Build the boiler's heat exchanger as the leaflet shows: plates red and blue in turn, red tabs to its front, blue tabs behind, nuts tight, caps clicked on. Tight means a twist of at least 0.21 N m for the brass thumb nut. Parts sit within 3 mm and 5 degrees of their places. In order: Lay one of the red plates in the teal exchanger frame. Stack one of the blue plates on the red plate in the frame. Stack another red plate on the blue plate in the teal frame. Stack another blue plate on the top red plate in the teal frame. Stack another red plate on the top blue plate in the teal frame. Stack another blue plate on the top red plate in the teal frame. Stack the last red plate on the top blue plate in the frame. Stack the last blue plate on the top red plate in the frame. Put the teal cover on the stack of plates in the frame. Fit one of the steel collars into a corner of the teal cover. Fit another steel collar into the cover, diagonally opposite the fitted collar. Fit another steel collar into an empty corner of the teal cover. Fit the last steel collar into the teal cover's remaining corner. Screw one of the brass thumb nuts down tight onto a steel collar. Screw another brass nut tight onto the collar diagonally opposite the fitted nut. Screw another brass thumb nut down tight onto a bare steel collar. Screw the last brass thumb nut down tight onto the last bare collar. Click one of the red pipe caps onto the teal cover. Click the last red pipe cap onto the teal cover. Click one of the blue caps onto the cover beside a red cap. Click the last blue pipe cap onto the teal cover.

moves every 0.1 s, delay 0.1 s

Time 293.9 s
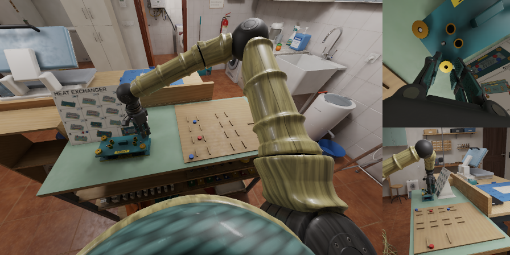C546 R437628370500600500418500558031e549525376 E481546

R499499500500449500500
R500500500500449500500e504514505
R500500500500449500500
R500500499500449500500e504515505
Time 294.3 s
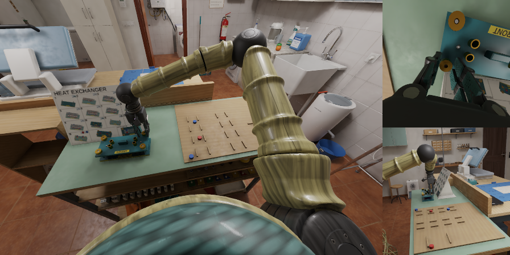C546 R437627370500600500402500483031e552532379 E481546

R500500500500448500500
R500500500499448500500e503514504
R500500500500449499500e503514504
R499500500500454500500
